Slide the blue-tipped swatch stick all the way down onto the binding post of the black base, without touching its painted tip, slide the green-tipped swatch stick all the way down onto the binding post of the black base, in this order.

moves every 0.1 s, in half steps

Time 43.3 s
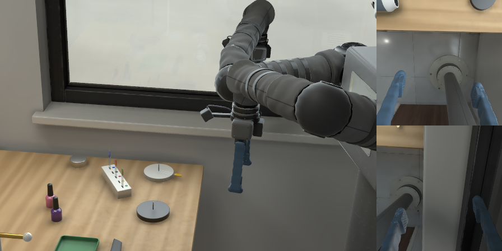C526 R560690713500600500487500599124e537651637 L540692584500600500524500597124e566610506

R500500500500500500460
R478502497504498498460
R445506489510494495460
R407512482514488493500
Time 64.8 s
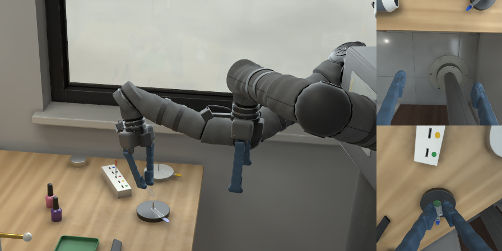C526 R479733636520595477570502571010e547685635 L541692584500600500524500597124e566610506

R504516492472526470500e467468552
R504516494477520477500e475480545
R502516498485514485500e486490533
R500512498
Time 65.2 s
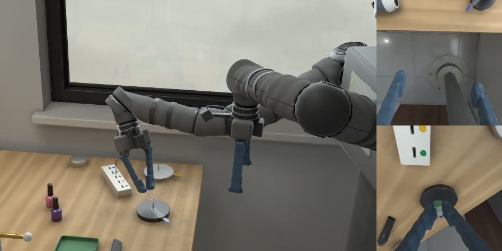C526 R480736635530587462579500562010e542681643 L540692584500600500524500597124e566610506

hold
hold
R500502500
hold
hold
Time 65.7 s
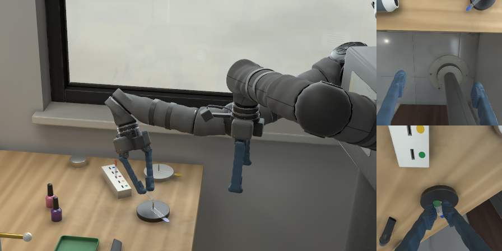C526 R480737635530587461579500561010e542681643 L541692584500600500524500597124e566610506

R500506500
R500510500
R500512500
R500510500
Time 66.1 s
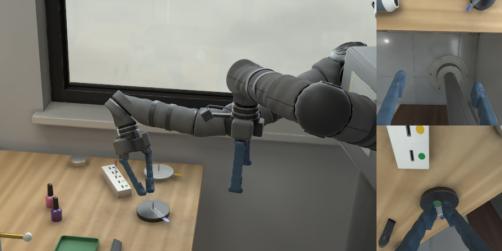C526 R480738635530587461579500561010e542681644 L541692584500600500524500597124e566610506

R500506500
hold
R502502500
R502502500
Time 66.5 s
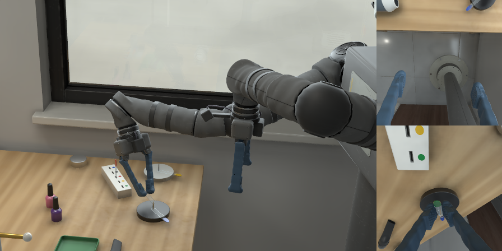C526 R480739635530587461579500561010e542682644 L541692584500600500524500597124e566610506

R500502502
R498504502
R498504500
hold
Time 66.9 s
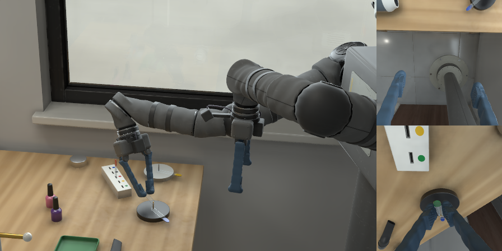C526 R480739635530587461579500561010e542682644 L541692584500600500524500597124e566610506

R500502498
hold
R502504498
R500506500
R500508500
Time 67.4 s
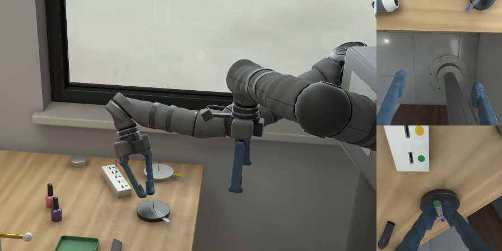C526 R480740635530587461579500561010e542682644 L541692584500600500524500597124e566610506

hold
hold
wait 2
R500506500
R500512500
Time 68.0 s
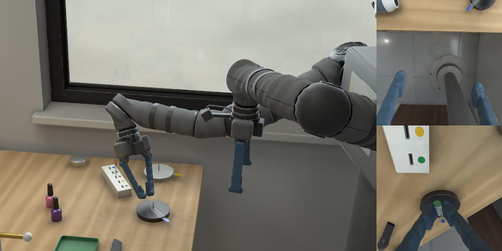C526 R480741635530587461579500561010e542682645 L541692584500600500524500597124e566610506

R500516502
R500516500500500502500
R500514500
R500512500502500502519
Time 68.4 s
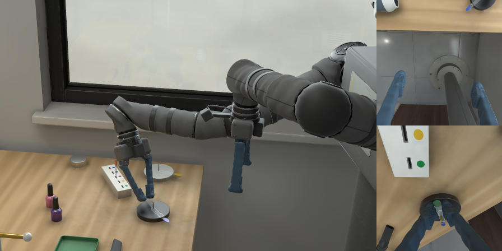C526 R480743635530587461579500561010e543683645 L541692584500600500524500597124e566610506

hold
hold
R500500500500500500500
hold
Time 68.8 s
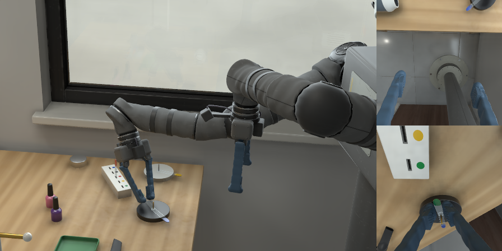C526 R480744635530587461579500561022e543683645 L541692584500600500524500597124e566610506

hold
hold
hold
hold
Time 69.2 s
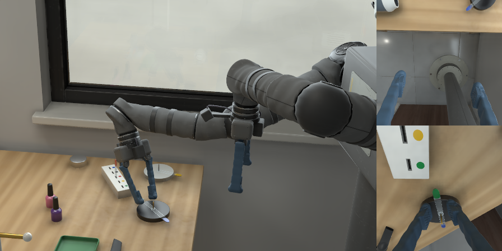C526 R480744635530587461579500561029e543683645 L541692584500600500524500597124e566610506

R500478502
R498452504
R492418508e487454481
R487396513e478420473
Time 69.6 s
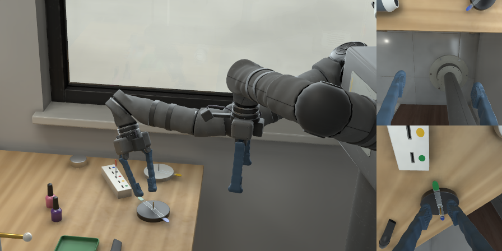C526 R479736636529587461580500560029e542681643 L541692584500600500524500597124e566610506

R485390519e471398476
R487400519e473398486
R491432515e482426495
hold
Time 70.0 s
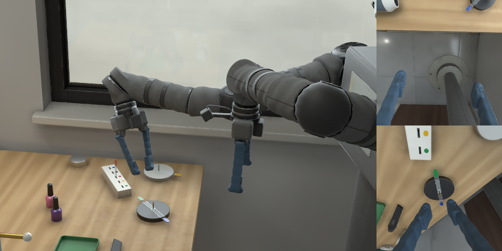C526 R477722639529587460580501560029e538666640 L541692584500600500524500597124e566610506

hold
hold
hold
hold
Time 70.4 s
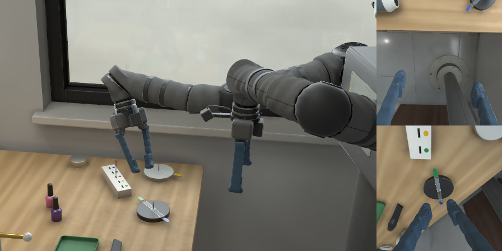C526 R477720639530587461579500561029e538664640 L541692584500600500524500597124e566610506

hold
hold
hold
hold
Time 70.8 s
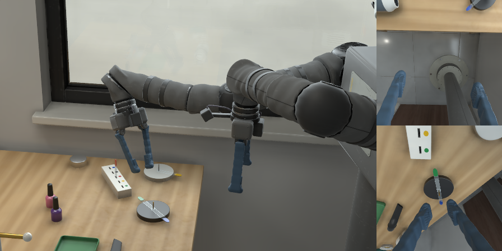C526 R477720639530587461579500561029e538664640 L541692584500600500524500597124e566610506

done
